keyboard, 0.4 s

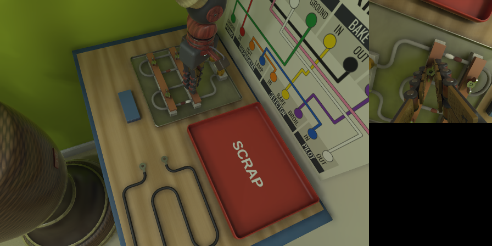R 64 575 420, 1 100 0, -72 1 -70, 13. Camera 651, 6 89 44, 100 -7 0

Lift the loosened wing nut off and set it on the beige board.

> r1 q39 x4
